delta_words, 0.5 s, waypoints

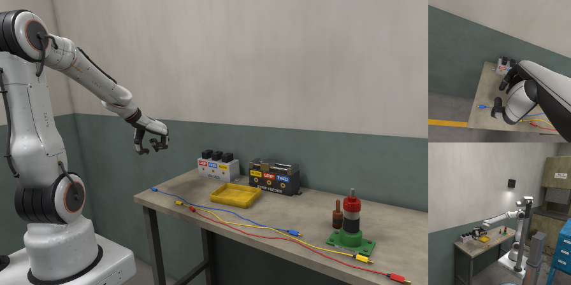R -280 318 1162, -15 97 21, 82 0 58, 11, tips 24 43 155, 25 89 157, 9 62 106, -14 57 94, -30 56 85. Base. Camera 1355, -2 24 97, 100 8 0

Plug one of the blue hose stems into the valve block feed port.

R down 125 near 1 tipaway 0 open 1t500500500i500500500m500500500r500500500l500500500 B500500500
